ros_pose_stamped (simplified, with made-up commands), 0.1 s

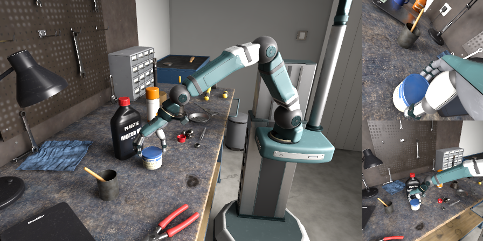R 333 -557 924, 1 -2 -100, 42 -91 2, 74, tips 15 0 124, 21 89 125, 4 89 125. Camera 1080 -352 1400, -90 -11 -42, -12 99 0
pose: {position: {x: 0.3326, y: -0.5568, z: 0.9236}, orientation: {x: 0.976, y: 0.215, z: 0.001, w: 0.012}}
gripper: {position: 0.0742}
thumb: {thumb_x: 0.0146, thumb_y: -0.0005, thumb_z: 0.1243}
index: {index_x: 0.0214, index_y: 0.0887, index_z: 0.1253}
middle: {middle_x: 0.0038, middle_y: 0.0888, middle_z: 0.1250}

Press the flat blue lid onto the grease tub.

pose: {position: {x: 0.3325, y: -0.5559, z: 0.9198}, orientation: {x: 0.976, y: 0.216, z: 0.002, w: 0.009}}
gripper: {position: 0.0580}
thumb: {thumb_x: 0.0161, thumb_y: 0.0220, thumb_z: 0.1243}
index: {index_x: 0.0204, index_y: 0.0742, index_z: 0.1248}
middle: {middle_x: 0.0048, middle_y: 0.0823, middle_z: 0.1245}
